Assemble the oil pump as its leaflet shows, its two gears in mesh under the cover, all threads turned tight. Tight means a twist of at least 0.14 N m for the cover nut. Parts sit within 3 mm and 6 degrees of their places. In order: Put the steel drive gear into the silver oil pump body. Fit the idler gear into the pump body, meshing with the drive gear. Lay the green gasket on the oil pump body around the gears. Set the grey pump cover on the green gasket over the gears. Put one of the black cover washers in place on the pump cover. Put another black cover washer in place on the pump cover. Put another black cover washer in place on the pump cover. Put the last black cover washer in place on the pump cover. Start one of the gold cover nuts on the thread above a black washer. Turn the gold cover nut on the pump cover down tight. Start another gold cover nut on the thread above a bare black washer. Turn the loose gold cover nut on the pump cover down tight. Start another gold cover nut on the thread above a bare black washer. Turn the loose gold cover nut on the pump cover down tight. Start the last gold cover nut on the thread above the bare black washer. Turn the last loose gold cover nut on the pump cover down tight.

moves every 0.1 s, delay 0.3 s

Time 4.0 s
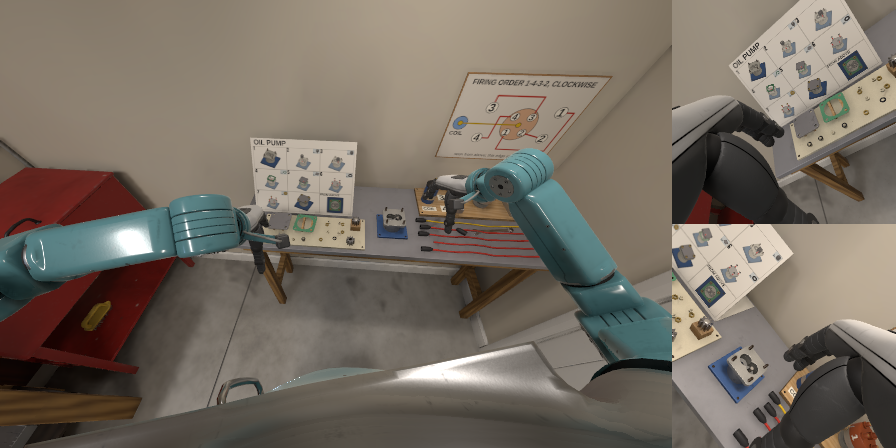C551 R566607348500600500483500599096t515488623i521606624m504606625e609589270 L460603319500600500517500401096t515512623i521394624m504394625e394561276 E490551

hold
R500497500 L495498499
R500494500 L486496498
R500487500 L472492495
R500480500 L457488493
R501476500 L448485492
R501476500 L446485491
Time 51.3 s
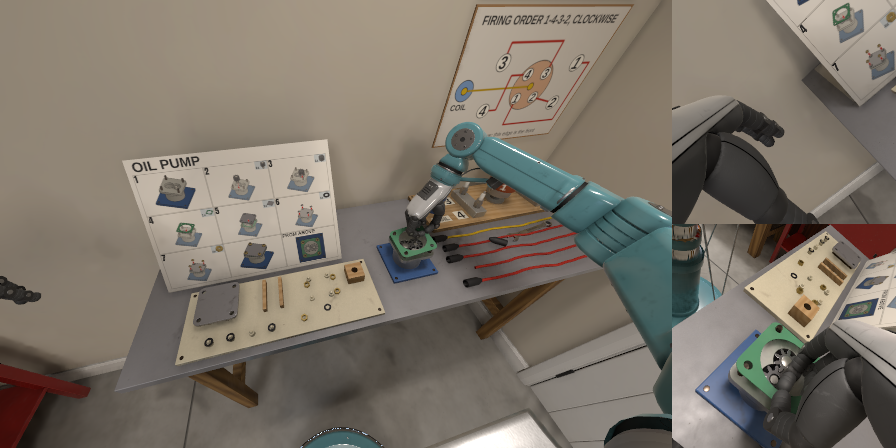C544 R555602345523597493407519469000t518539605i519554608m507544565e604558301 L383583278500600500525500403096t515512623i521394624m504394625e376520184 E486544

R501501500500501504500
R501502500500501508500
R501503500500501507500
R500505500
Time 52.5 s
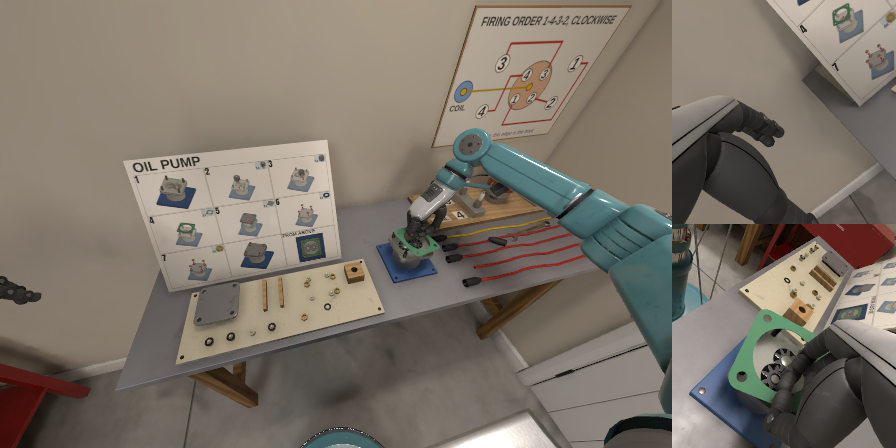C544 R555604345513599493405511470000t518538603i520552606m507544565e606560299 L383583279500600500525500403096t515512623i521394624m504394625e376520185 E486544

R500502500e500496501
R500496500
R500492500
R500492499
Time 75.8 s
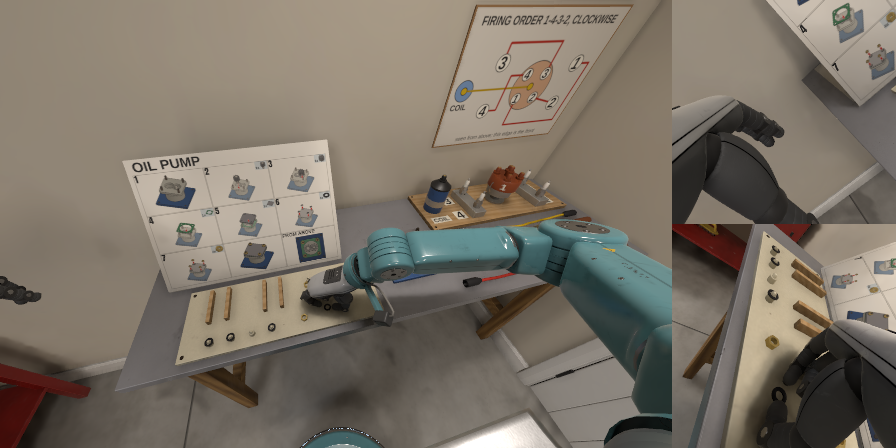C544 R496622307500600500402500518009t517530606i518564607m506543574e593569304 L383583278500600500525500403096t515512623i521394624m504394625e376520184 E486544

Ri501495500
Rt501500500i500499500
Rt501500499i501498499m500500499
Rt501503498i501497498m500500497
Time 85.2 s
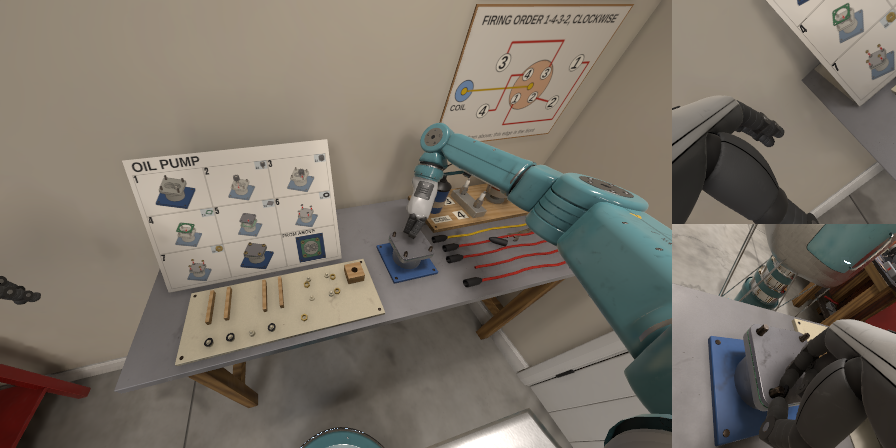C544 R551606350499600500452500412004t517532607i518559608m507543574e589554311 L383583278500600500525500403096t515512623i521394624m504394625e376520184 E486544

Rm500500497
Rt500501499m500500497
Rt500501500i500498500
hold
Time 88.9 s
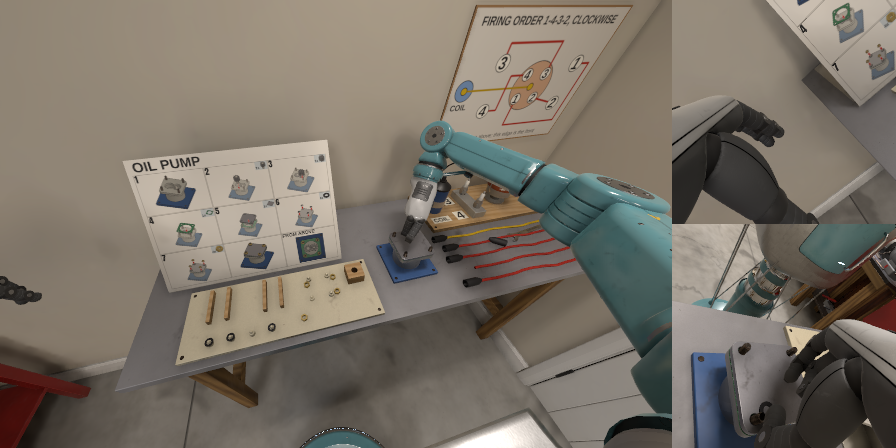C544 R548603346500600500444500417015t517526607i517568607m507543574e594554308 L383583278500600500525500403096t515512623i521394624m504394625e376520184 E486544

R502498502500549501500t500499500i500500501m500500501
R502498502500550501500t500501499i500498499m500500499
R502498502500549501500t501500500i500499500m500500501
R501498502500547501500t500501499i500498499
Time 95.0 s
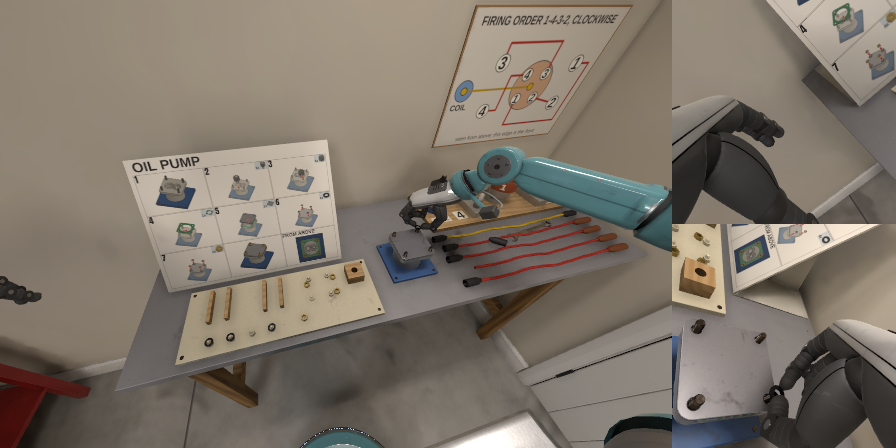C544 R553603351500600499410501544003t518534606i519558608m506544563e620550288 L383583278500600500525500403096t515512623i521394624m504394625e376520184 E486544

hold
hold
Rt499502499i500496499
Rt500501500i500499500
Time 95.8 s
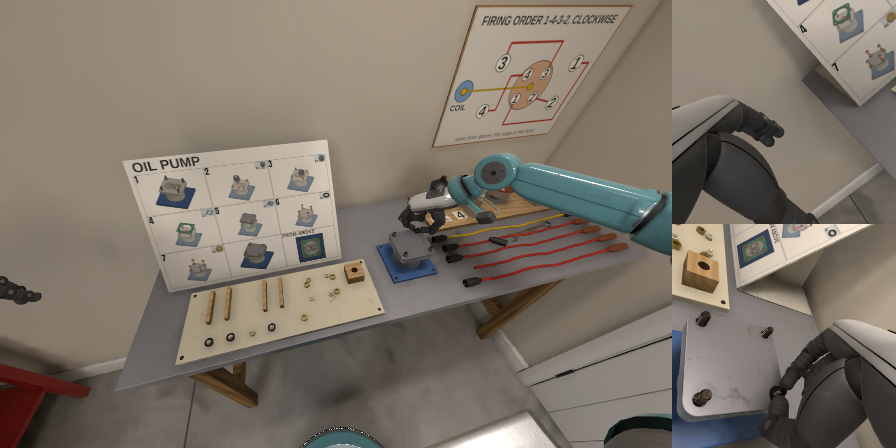C544 R553606351500600499410501544003t518533606i518558608m506544563e620551288 L383583278500600500525500403096t515512623i521394624m504394625e376520184 E486544

Rt500497500
Rm500499505
Rm500500503
hold
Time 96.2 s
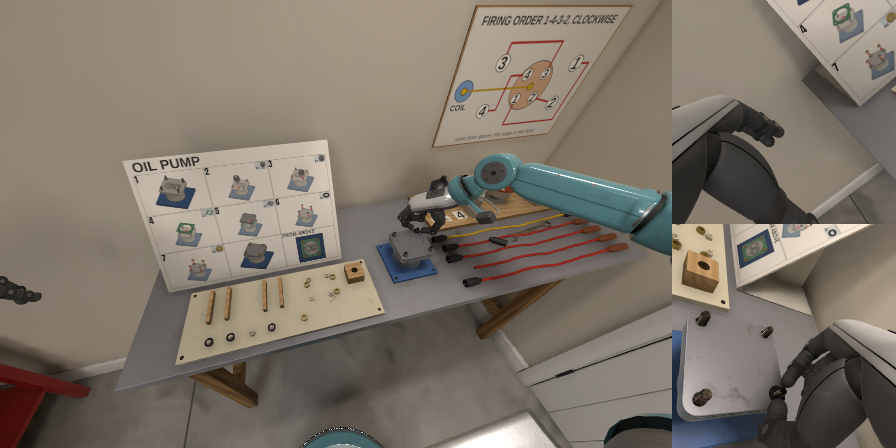C544 R553606351500600499410501544008t518530607i518563608m506544565e620551288 L383583278500600500525500403096t515512623i521394624m504394625e376520184 E486544

hold
R500494500m500500503
R500488500m500500504
R500483500m500500504
R498482499
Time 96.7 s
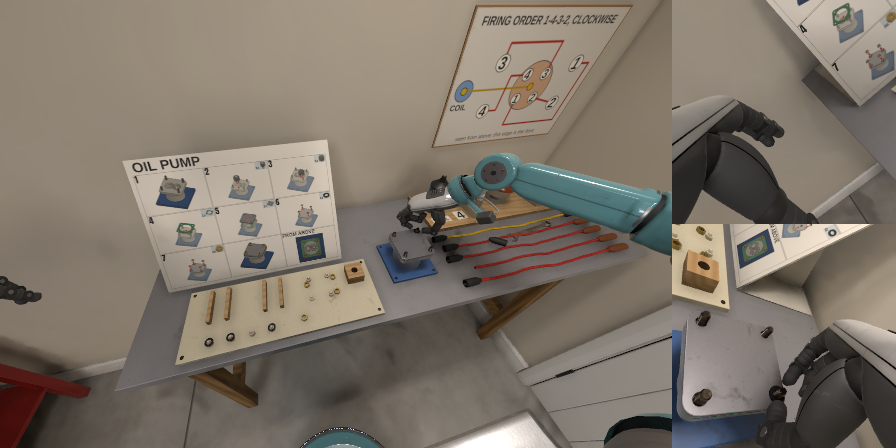C544 R553606351500600499410501544010t518529606i517565608m506543569e620551288 L383583278500600500525500403096t515512623i521394624m504394625e376520184 E486544

R488487492
R476495484
R462500475e496498506
R453501469m500500501
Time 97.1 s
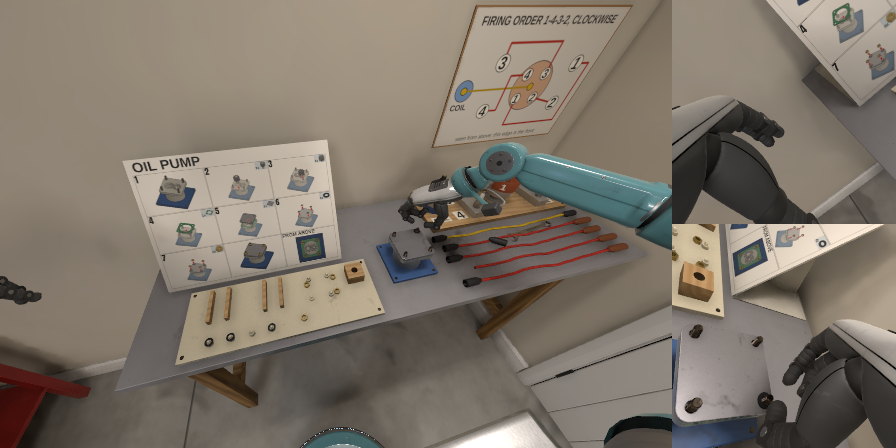C544 R553600351500600499410501544010t518529606i517565608m506543573e620549287 L383583278500600500525500403096t515512623i521394624m504394625e376520184 E486544

R448500466
R447501465
R448504465
R448507466500500501500
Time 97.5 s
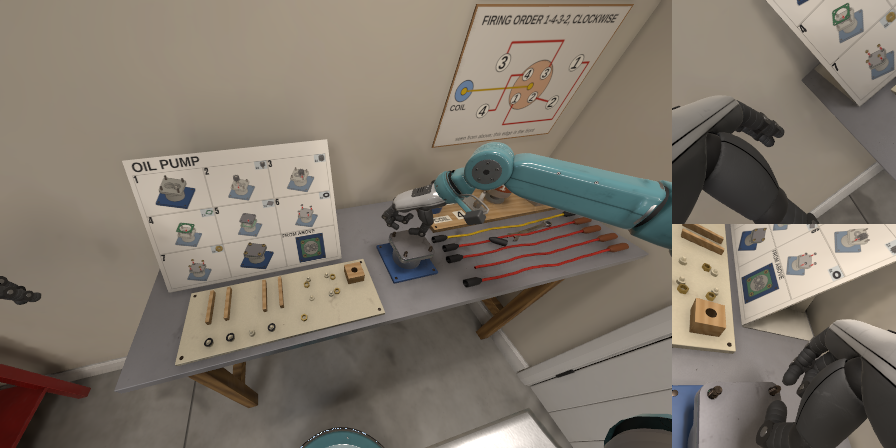C544 R539599342501600499410501544010t518529606i517565608m506543574e618548290 L383583278500600500525500403096t515512623i521394624m504394625e376520184 E486544

R448509466
R448510466
R448511466e455517524
R448511466e449517522
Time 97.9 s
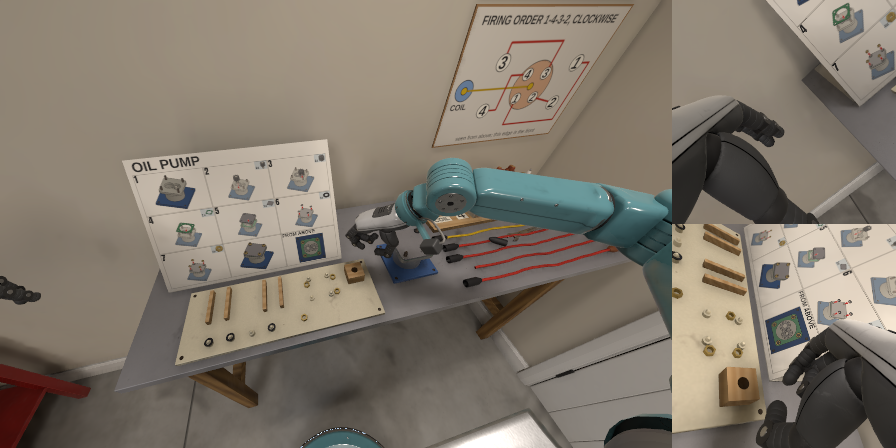C544 R517600327501600500410501543010t518529606i517565608m506543574e609553299 L383583278500600500525500403096t515512623i521394624m504394625e376520184 E486544

R448511466e445518518
R448511466
R449511466
R453511468
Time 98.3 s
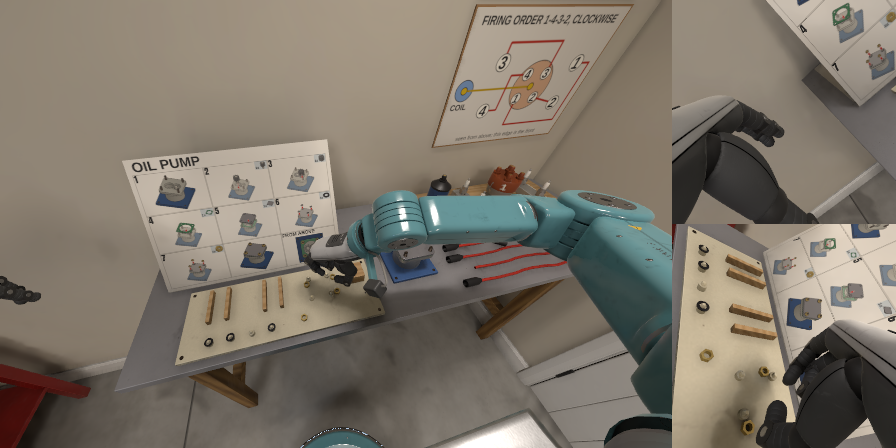C544 R495605313500600500410500544010t518529606i517565608m506543574e590560309 L383583278500600500525500403096t515512623i521394624m504394625e376520184 E486544

R465514476
R479516486501499501500
R491512494
hold
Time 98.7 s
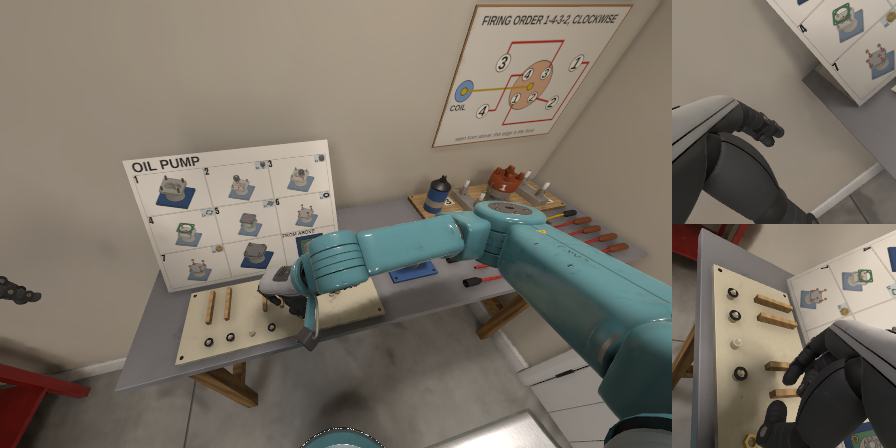C544 R474609299500600499410501544010t518529606i517565608m506543574e566568312 L383583278500600500525500403096t515512623i521394624m504394625e376520184 E486544

hold
hold
R500506501
R500512501499500499500
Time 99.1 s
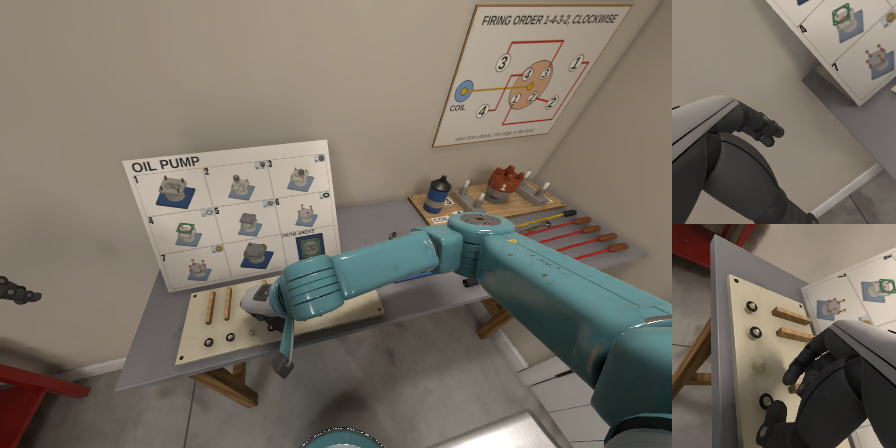C544 R468614295500600500410500543010t518529606i517565608m506543574e559572311 L383583278500600500525500403096t515512623i521394624m504394625e376520184 E486544

R500514500e501503498
R500512500e501502499
R500507500
hold
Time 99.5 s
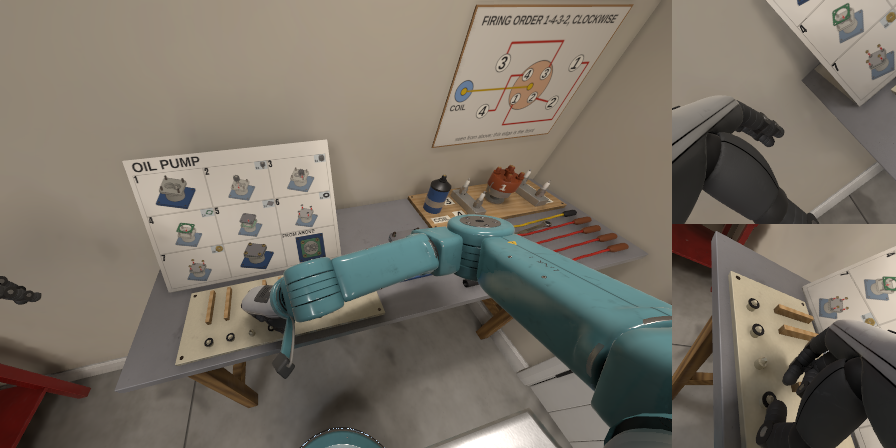C544 R469617295500600499410501543010t518529606i517565608m506543574e560573310 L383583278500600500525500403096t515512623i521394624m504394625e376520184 E486544

hold
Rt500505500i501495500
hold
Ri501495500
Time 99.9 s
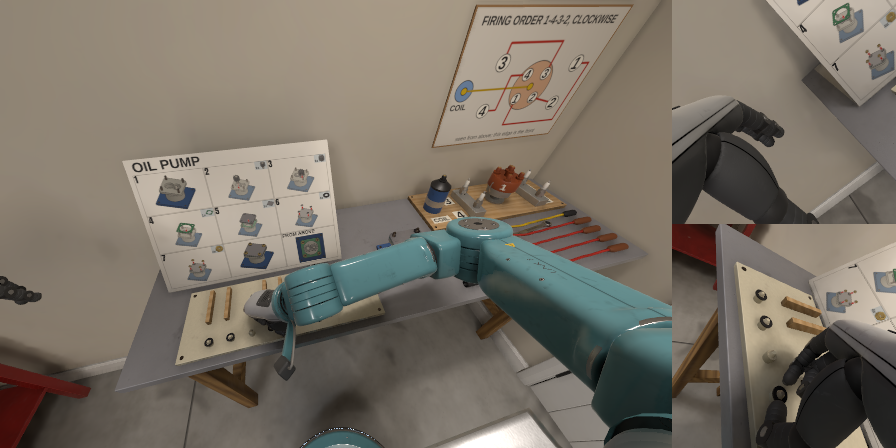C544 R469620295501600499410501543010t518529606i517565608m506543574e560574310 L383583278500600500525500403096t515512623i521394624m504394625e376520184 E486544

Ri500495500
Rt500501500i500495500
Rt500498499i500499499
Rt500501498i501498498m500500498
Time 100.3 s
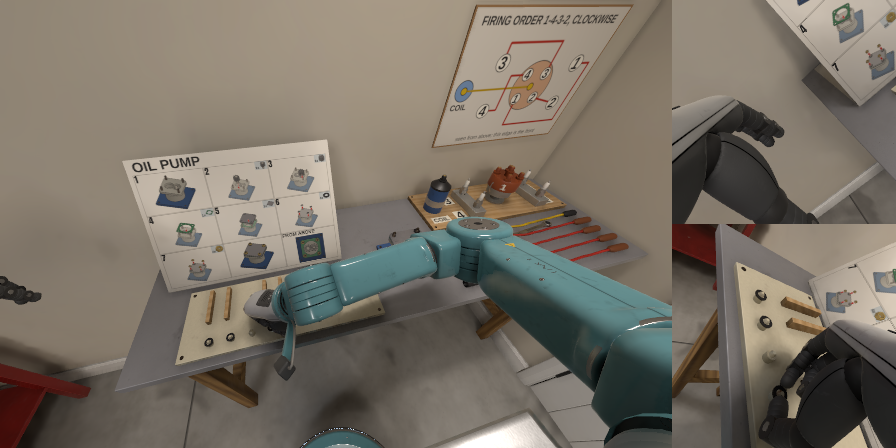C544 R469620295501600499410501543003t518533606i518560608m506543574e560574310 L383583278500600500525500403096t515512623i521394624m504394625e376520184 E486544

Rm500500497
Rt500504499i500496498m500500497
Rm500500497
Rm500500497
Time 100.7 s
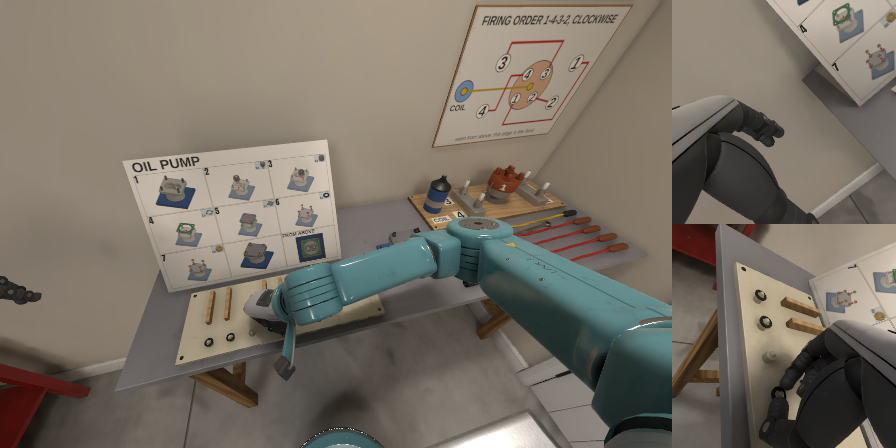C544 R469620295501600499410501543003t518532606i519558607m506543573e560574310 L383583278500600500525500403096t515512623i521394624m504394625e376520184 E486544

Ri501495498m500500497
Rm500500497
R500500500m500500497
R500497500
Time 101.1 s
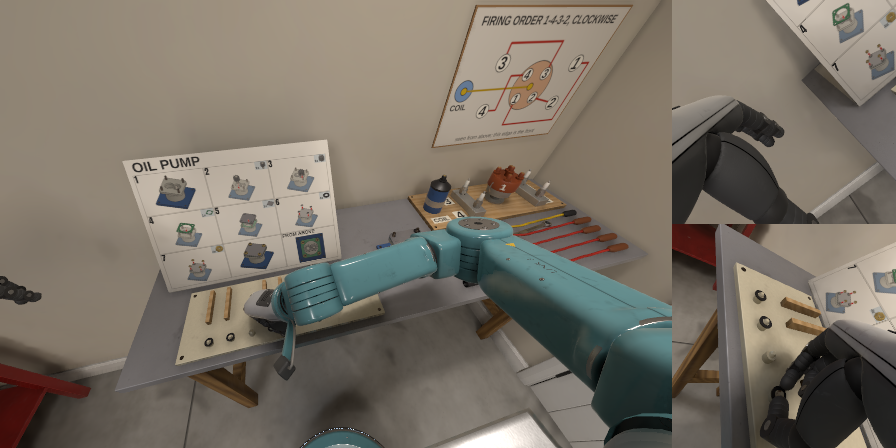C544 R469620295501600499410501543002t518533606i518558608m506543569e560574310 L383583278500600500525500403096t515512623i521394624m504394625e376520184 E486544

R500494500m500500497
R500489500
R500486500
R500483500m500501499
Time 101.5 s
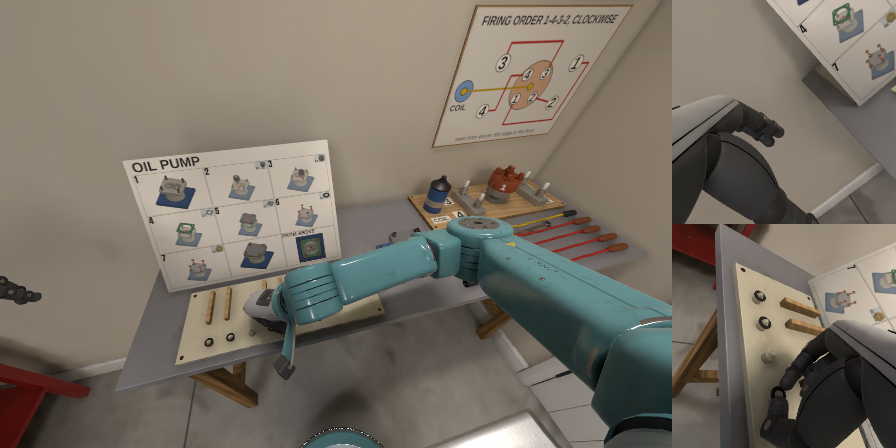C544 R469618295501600500410501543002t518533607i518558608m506543566e560573310 L383583278500600500525500403096t515512623i521394624m504394625e376520184 E486544

R502481501
R512484505
R526490511500501500500
R540492518500502500500
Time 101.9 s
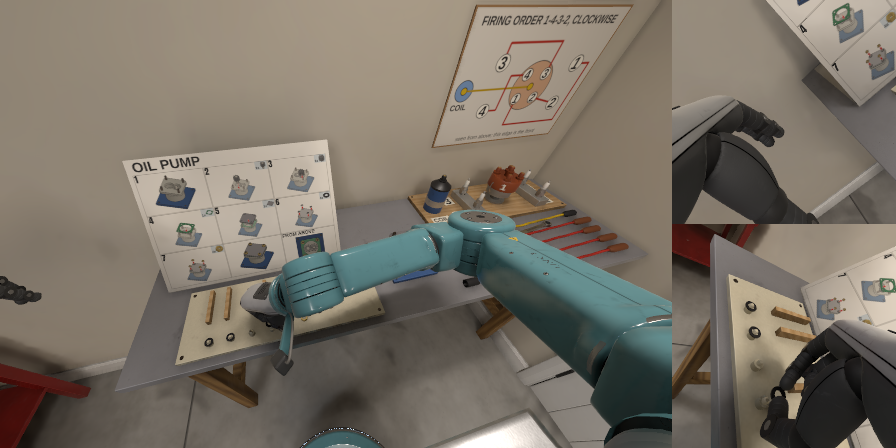C544 R469613295501600499410501543003t518533607i518558608m506544564e559571311 L383583278500600500525500403096t515512623i521394624m504394625e376520184 E486544

R548491522500502500500e555485497
R552489524500502500500e560481492
R553488524e560480486
R553489524500502499500e558479481
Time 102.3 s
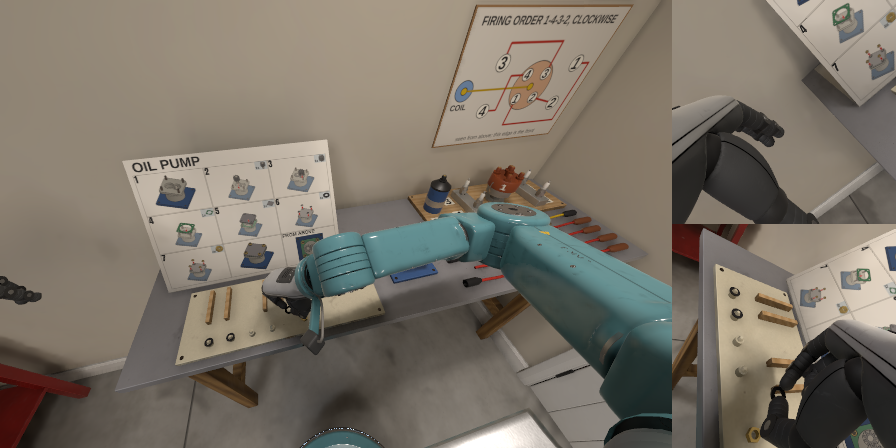C544 R481608301500600500410500544003t518533607i518558608m506544563e570568312 L383583278500600500525500403096t515512623i521394624m504394625e376520184 E486544

R553489525
R553489524500502500500
R554489524
R554491524499502500500
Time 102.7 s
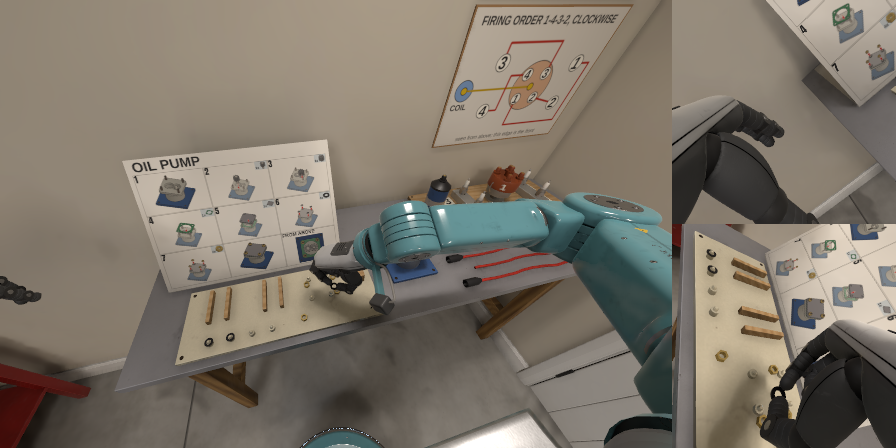C544 R506602312500600500412500547003t518533607i518558608m506544563e600557304 L383583278500600500525500403096t515512623i521394624m504394625e376520184 E486544

R554492525
R554495525500502499500
R554498525500502499500
R553500524500502499500
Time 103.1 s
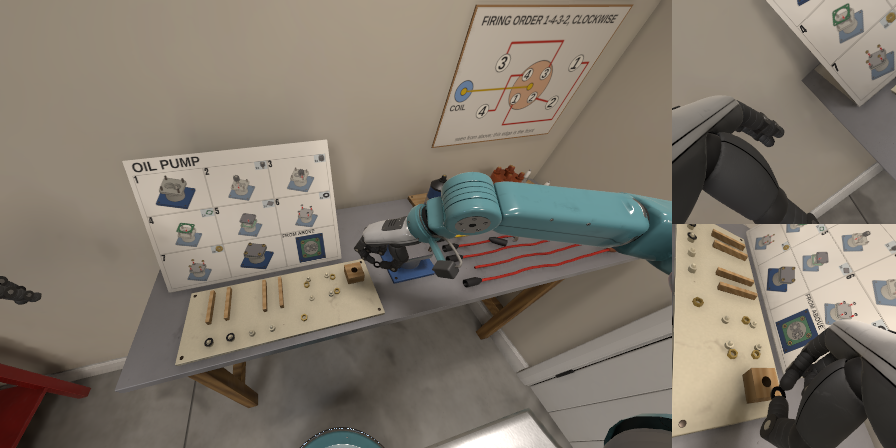C544 R525599321500600499413500549003t518533607i518558608m506544563e615551293 L383583278500600500525500403096t515512623i521394624m504394625e376520184 E486544

R551501523500502500500
R539506518500502500500
R525511511
R512510505500501499500
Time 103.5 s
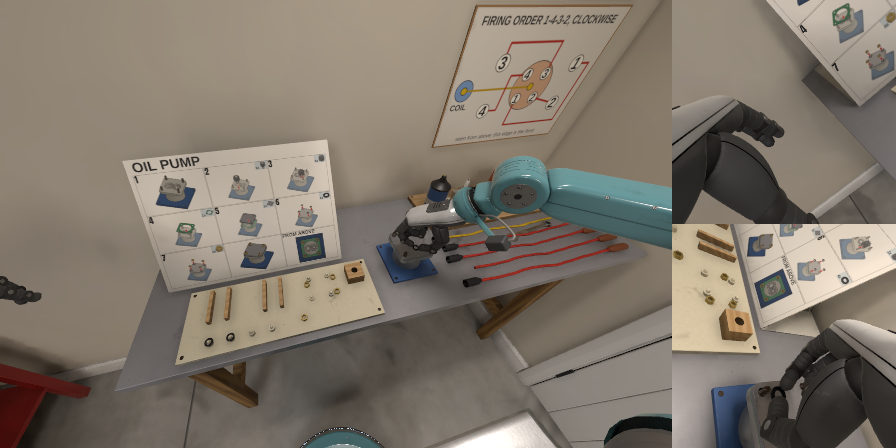C544 R548598331500600499414500551003t518533607i518558608m506544563e626546279 L383583278500600500525500403096t515512623i521394624m504394625e376520184 E486544

hold
hold
hold
hold
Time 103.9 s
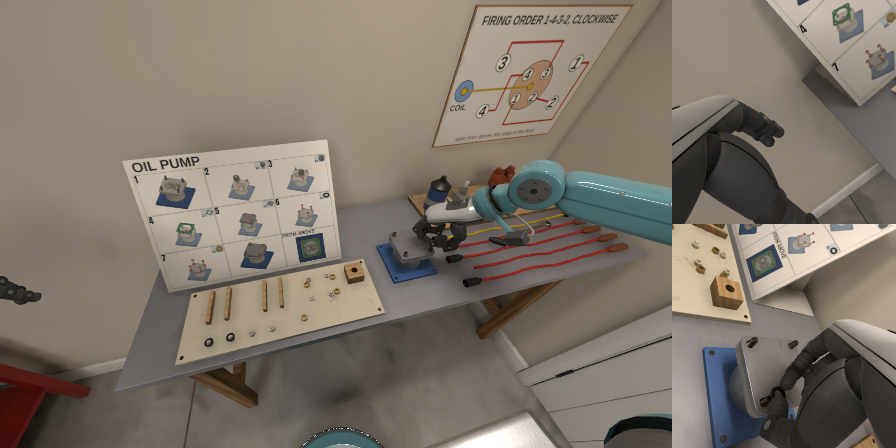C544 R557601335500600499415500553003t518533607i518558608m506544563e628544274 L383583278500600500525500403096t515512623i521394624m504394625e376520184 E486544

hold
R500502500
R499503500
R499504500
R500504500
R500503500
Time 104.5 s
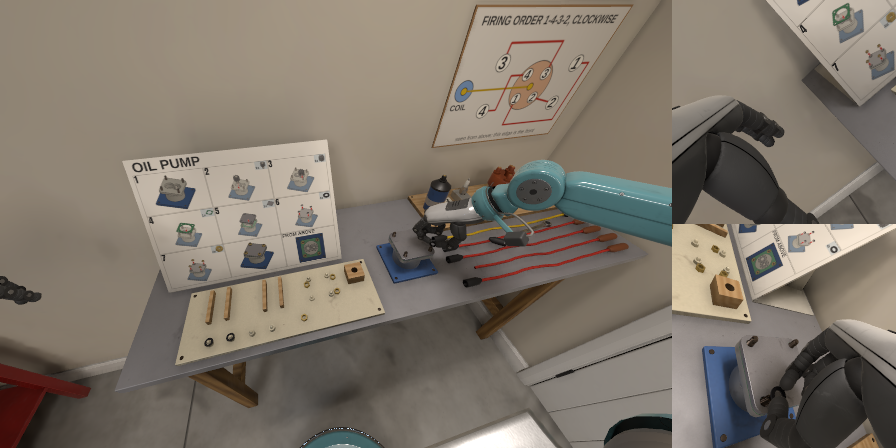C544 R557602335500600499415501553003t518533607i518558608m506544563e628545274 L383583278500600500525500403096t515512623i521394624m504394625e376520184 E486544

hold
hold
hold
hold
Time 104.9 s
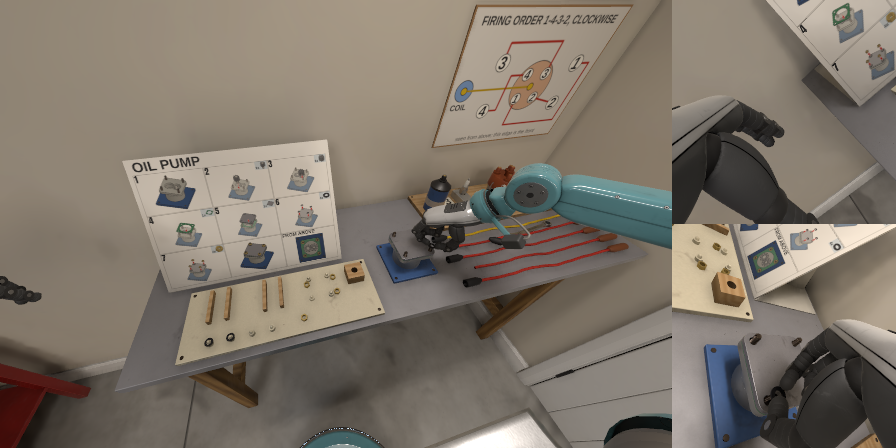C544 R557603335500600499415501553003t518533607i518558608m506544563e628545274 L383583278500600500525500403096t515512623i521394624m504394625e376520184 E486544

R501501500
R501503500
R500505500
R500507500
R500508500
R500506500
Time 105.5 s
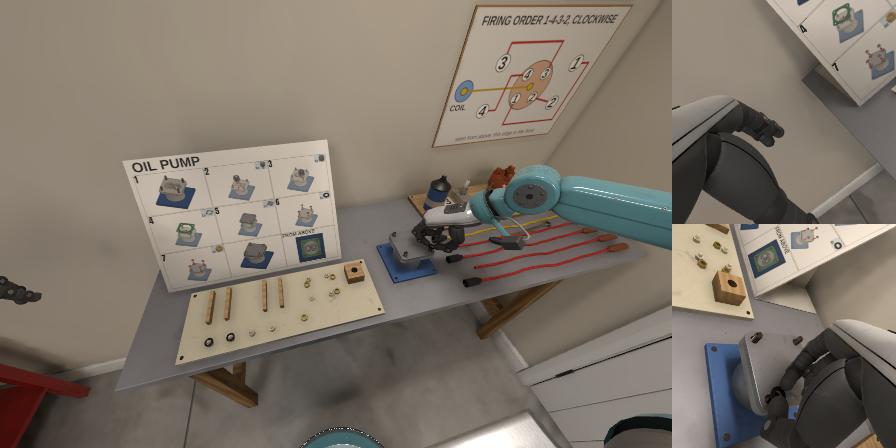C544 R557604335500600499415501553003t518533607i518558608m506544563e628545274 L383583278500600500525500403096t515512623i521394624m504394625e376520184 E486544

hold
hold
Rt500504497i500496499m500501499
hold
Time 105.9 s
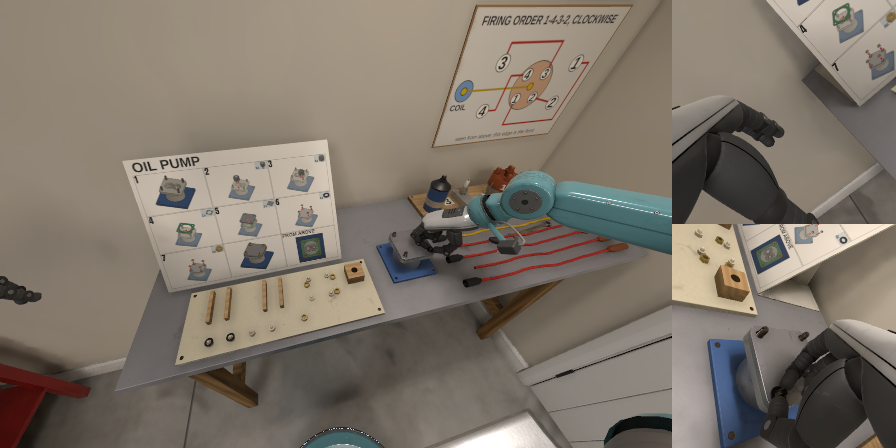C544 R557606335500600499415501553003t518533607i518558608m506544563e628546275 L383583278500600500525500403096t515512623i521394624m504394625e376520184 E486544

Rt500502498i500498499
Rt500501500i500499499m500499501
Rt500499500i500500499
R500500500t500498500i500501499
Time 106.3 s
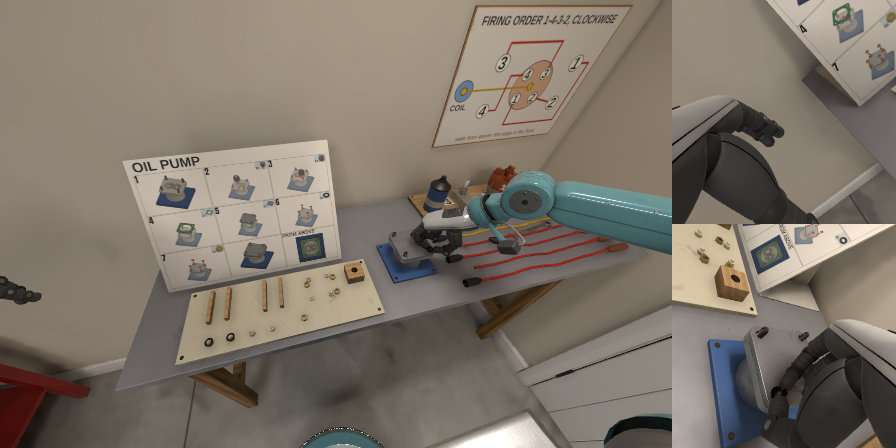C544 R557606335500600499415501553003t518534606i518558608m506545563e628546275 L383583278500600500525500403096t515512623i521394624m504394625e376520184 E486544

Rt500497501i500503500
Rt500495500i499506500m500500503
Rt500497500m500500506
Rm500500506
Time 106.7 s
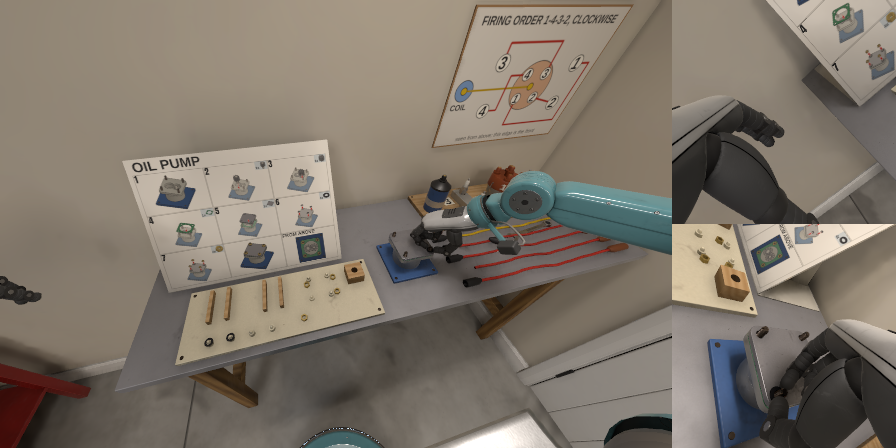C544 R557606335500600499415501553005t518532606i518560608m506544564e628545275 L383583278500600500525500403096t515512623i521394624m504394625e376520184 E486544

Rm500500506
Ri500501500m500500505
hold
hold
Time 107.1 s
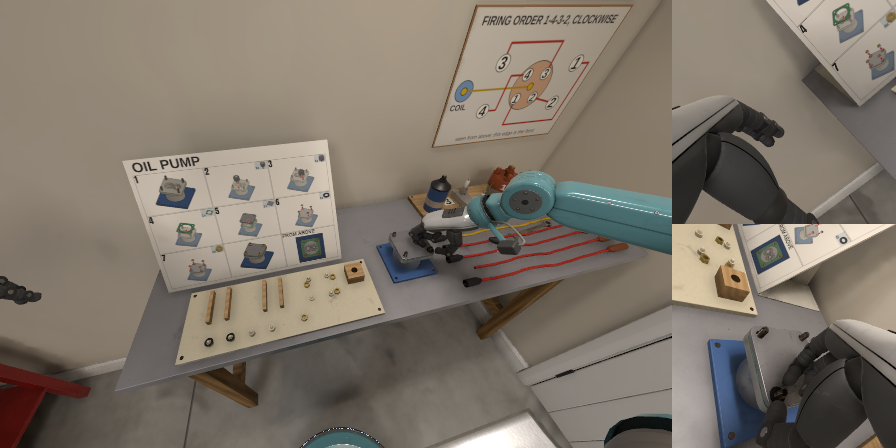C544 R557606335500600499415501553010t518529606i518565608m506544570e628545275 L383583278500600500525500403096t515512623i521394624m504394625e376520184 E486544

R500495500
R500489500
R500484500
R499482499
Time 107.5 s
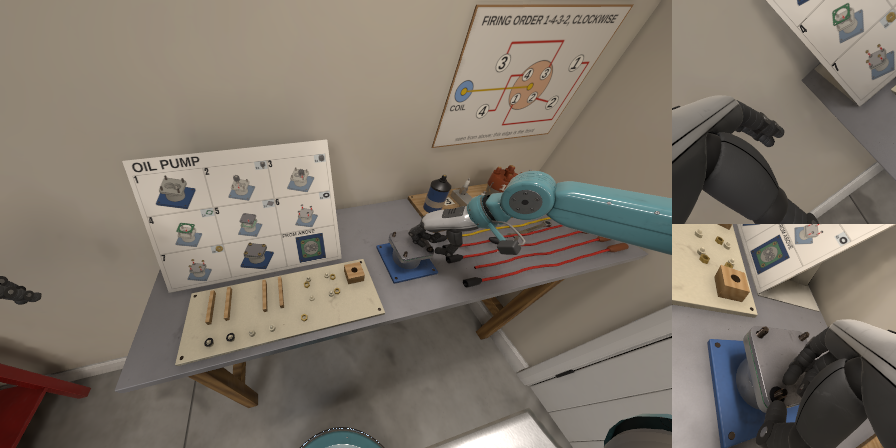C544 R557606335500600499415501553011t518529606i518565608m506544574e628545275 L383583278500600500525500403096t515512623i521394624m504394625e376520184 E486544

R489486496
R475494490500499500500
R460499484
R449501479500498500500e485507526
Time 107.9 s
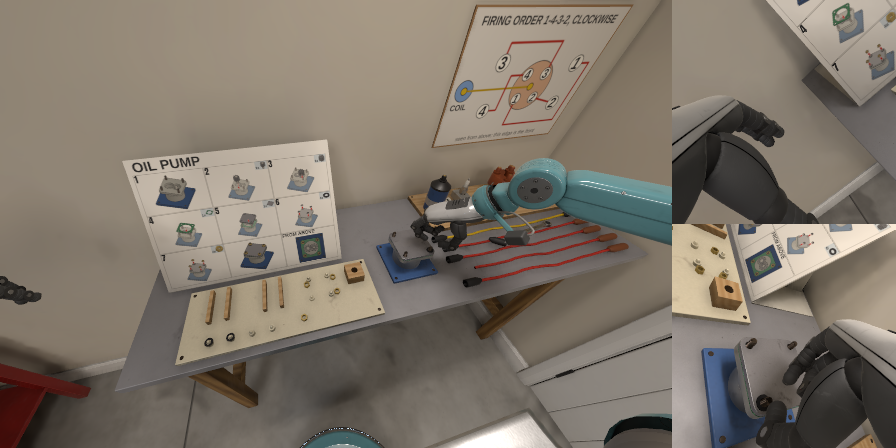C544 R557599335500600499415501553011t518529606i518565608m506544574e628544274 L383583278500600500525500403096t515512623i521394624m504394625e376520184 E486544

R443501476
R441502475500498500500
R441504475
R441506476500499501500
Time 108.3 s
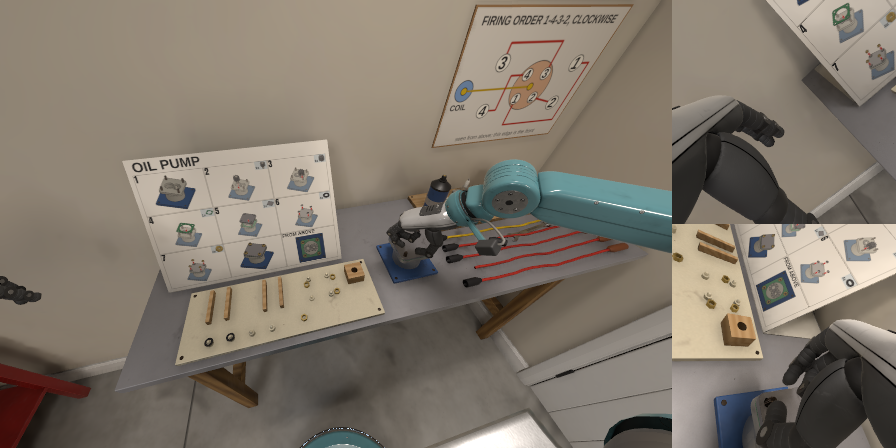C544 R536599327501600500414501551011t518529606i518565608m506544574e622547285 L383583278500600500525500403096t515512623i521394624m504394625e376520184 E486544

R441508476500498501500e452517538
R441508475
R442508476500498500500
R442509476
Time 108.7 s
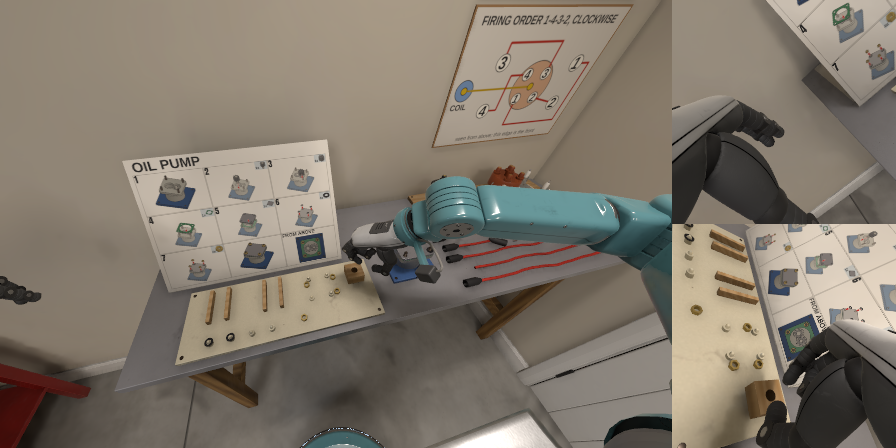C544 R514601318500600500413501550011t518529606i518565608m506544574e610553297 L383583278500600500525500403096t515512623i521394624m504394625e376520184 E486544

R442509476
R441508475501498501500
R441508475e435512506
R442508475500498501500e436508501
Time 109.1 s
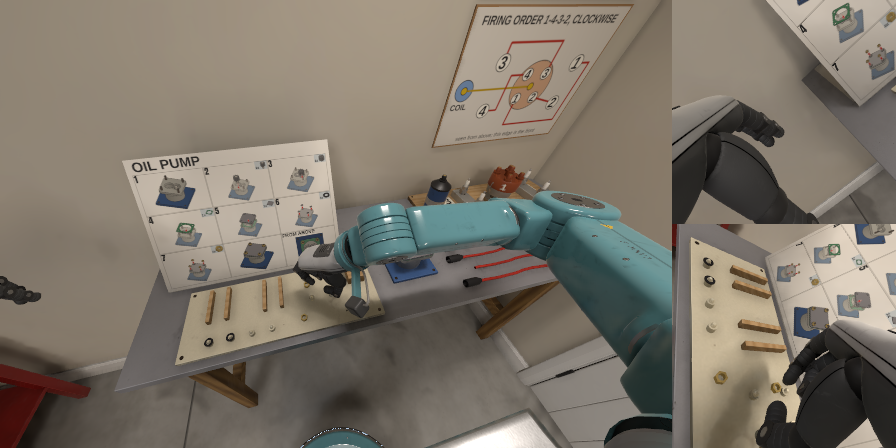C544 R490604308501600499412501548011t518529606i518565608m506544574e586561310 L383583278500600500525500403096t515512623i521394624m504394625e376520184 E486544

R443508476500498500500
R444509477
R456511482500498501500
R473515488501498501500
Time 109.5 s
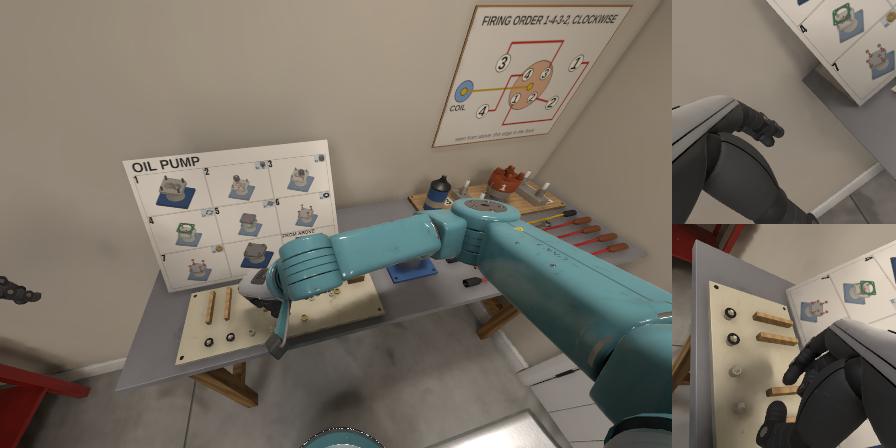C544 R466608297501600500411501546011t518529606i518565608m506544574e559566313 L383583278500600500525500403096t515512623i521394624m504394625e376520184 E486544

R488513494
R496506498500499501500
hold
hold
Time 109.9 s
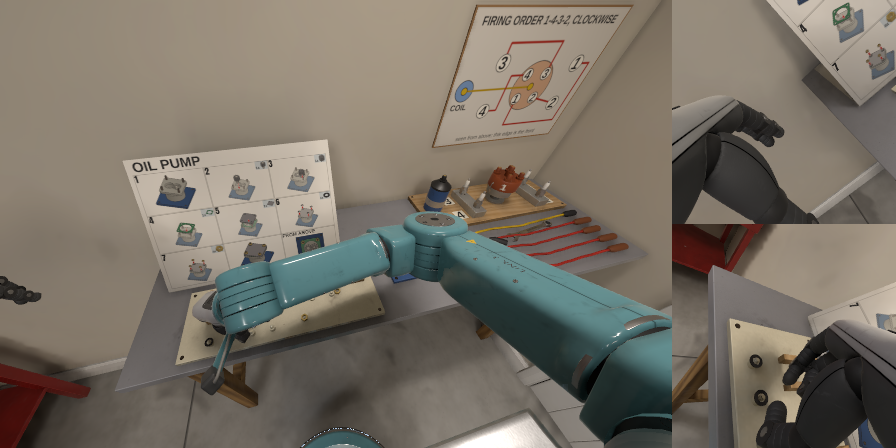C544 R450613291501600500410501543011t518529606i518565608m506544574e540570309 L383583278500600500525500403096t515512623i521394624m504394625e376520184 E486544

hold
R500506501
R500512501
R500514500
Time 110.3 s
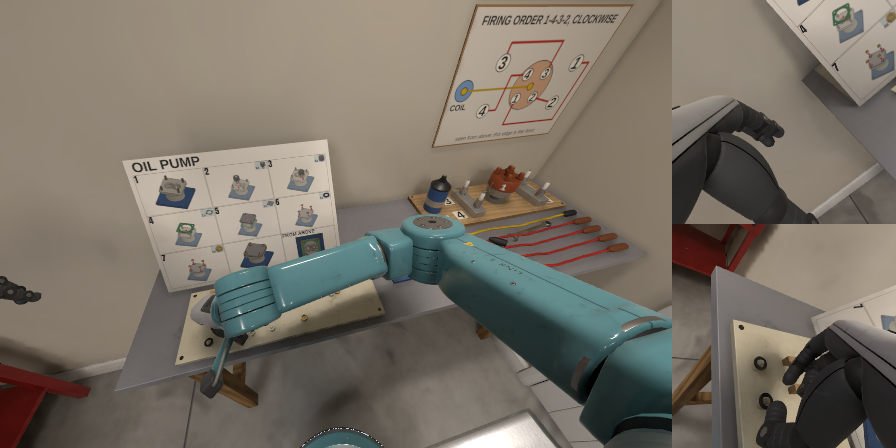C544 R449614290500600500410500543011t518529606i518565608m506544574e539571308 L383583278500600500525500403096t515512623i521394624m504394625e376520184 E486544

R500512500
R500507500
R500503500
hold
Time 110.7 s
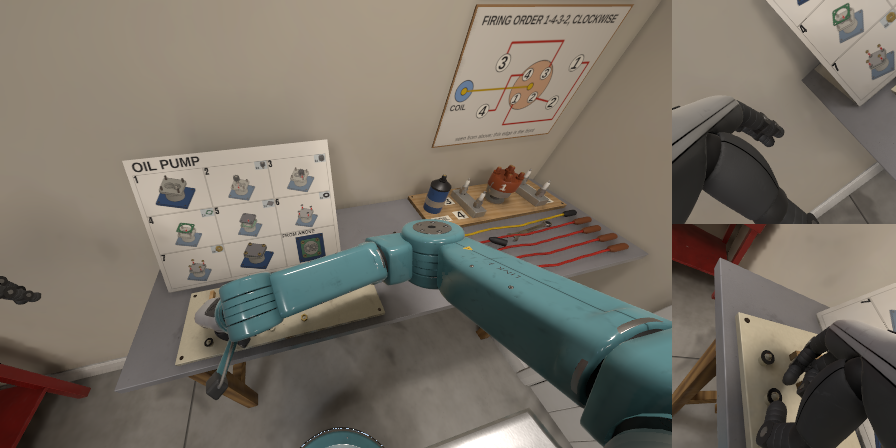C544 R449618290500600500410500543011t518529606i518565608m506544574e540573307 L383583278500600500525500403096t515512623i521394624m504394625e376520184 E486544

Rt500503500i500497500
Rt500505500i500495500
hold
Rt500503500i501495500
Ri501495500
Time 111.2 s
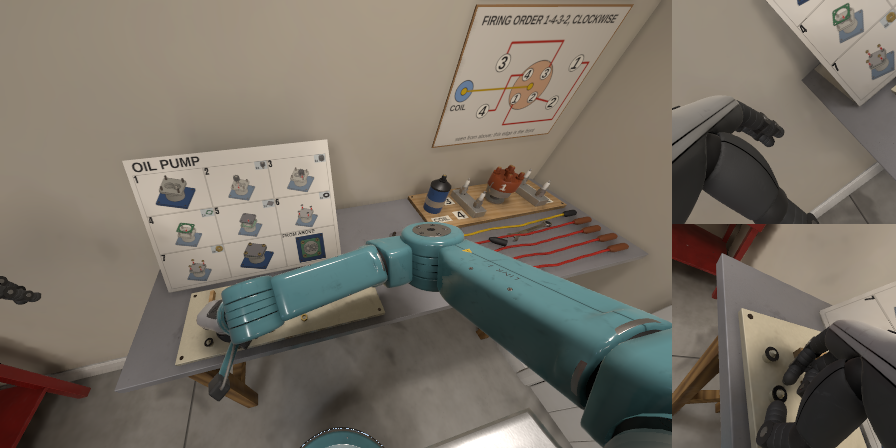C544 R449620291500600500410500543010t518529606i518565608m506544574e540574307 L383583278500600500525500403096t515512623i521394624m504394625e376520184 E486544

Rt500499500i500499500
Rt500499499i500499499
Rt500501498i500498498m500500497
Rt501503498i501496498
